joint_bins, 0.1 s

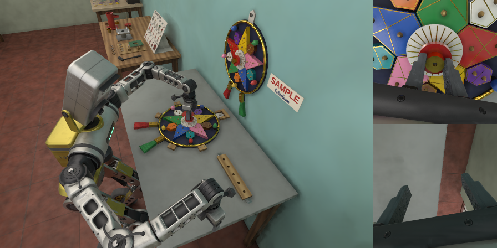R joints 91 50 -80 82 -91 101 -6, 507 -300 100, 0 0 -100, 62 -78 0, 80. L joints 100 60 -97 101 95 -91 -156, 445 300 68, 0 1 -100, 28 96 0, 27. Torso joints 292. Base. Camera 433 -613 900, 0 71 -70, 100 0 0

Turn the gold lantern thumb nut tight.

128 128 128 128 128 128 128 186 128 128 128 128 128 129 135 44 128 128 128 128
